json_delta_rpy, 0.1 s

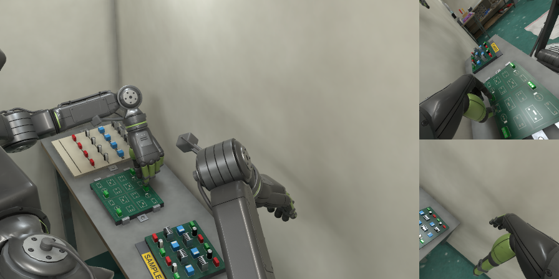R 410 -269 309, 0 0 -100, 100 0 0, 96, tips 15 -12 123, 21 106 124, 4 106 125, -13 107 122, -28 104 102. L 509 198 45, 0 1 -100, 17 99 1, 8, tips 15 -30 124, 16 -62 125, 6 -43 74, -10 -40 66, -22 -39 60. Base. Camera -88 -646 940, 57 57 -59, 73 -68 6

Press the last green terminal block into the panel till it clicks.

{"right": {"position": {"x": -0.4, "y": -0.3, "z": 0.1}}, "left": {"position": {"x": -0.4, "y": -1.0, "z": -5.6}, "rotation": {"roll": -0.1, "pitch": -0.1, "yaw": 0.2}, "grip": 0.09}}
